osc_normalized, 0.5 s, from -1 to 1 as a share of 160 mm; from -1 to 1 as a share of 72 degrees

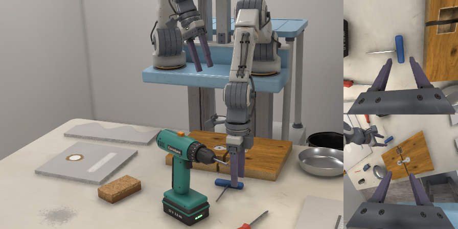R 576 75 289, 21 37 -91, -45 -78 -42, 50. L 803 255 34, 0 0 -100, -100 2 0, 50. Camera 1993 623 679, -85 -40 -34, -41 91 -5

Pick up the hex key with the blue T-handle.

[0.000, 0.000, 0.000, 0.000, 0.000, 0.000, -0.25, 0.001, 0.002, -0.064, 0.000, 0.000, 0.000, -0.25]
